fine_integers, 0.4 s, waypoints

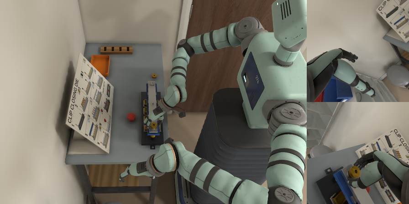R 425 -7 137, 0 -2 -100, 94 33 -1, 34, tips 13 16 104, 20 63 105, 5 63 105. L 499 321 323, 0 0 -100, -100 0 0, 81, tips 13 10 103, 18 -89 104, 3 -90 105. Base. Camera 504 681 1195, -6 -61 -79, -100 3 5
42520,-658,13720,18138,25531,-225,3444,1323,1603,10436,2012,6347,10549,510,6267,10488,49864,32113,32306,22213,-22192,-31,8060,1272,1031,10332,1783,-8904,10426,343,-8953,10525,0,0,0

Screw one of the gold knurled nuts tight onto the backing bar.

42484,-635,13769,5468,30962,-189,3508,1263,1537,10436,2013,6369,10547,556,6278,10488,49802,32157,32319,22213,-22192,-26,8060,1271,1031,10332,1784,-8904,10426,343,-8953,10525,-5,-9,-4
